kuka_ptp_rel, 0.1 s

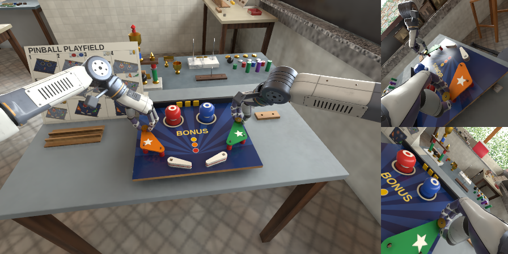R joints 96 56 -103 102 66 -52 44, 612 -247 890, 0 -1 -100, 98 22 0, 11, tips 11 32 123, 24 63 125, 5 53 123, -10 43 56, -22 42 51. L joints 86 29 -88 68 120 -71 -66, 611 89 891, 0 0 -100, 13 99 0, 16, tips 16 -31 124, 24 -62 125, 7 -62 125, -10 -43 56, -22 -42 51. Torso joints 619. Base. Head -7 44. Camera 133 -11 1334, 72 -9 -69, -12 -99 0

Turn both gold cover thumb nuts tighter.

R: PTP_REL {A1 0.02, A2 0.02, A3 0.01, A4 0.08, A5 -0.04, A6 -0.04, A7 0.06}
R: GRIP(18.2)
R: SET_thumb({thumb_x -0.2, thumb_y -2.5, thumb_z 0.0})
R: SET_index({index_x -0.2, index_y 2.4, index_z -0.1})
R: SET_middle({middle_x 0.1, middle_y 2.6, middle_z 0.1})
L: PTP_REL {A1 -0.17, A2 -0.70, A3 0.42, A4 -1.16, A5 0.23, A6 -1.59, A7 -2.43}
L: GRIP(1.4)
L: SET_thumb({thumb_x -1.4, thumb_y 0.1, thumb_z 0.0})
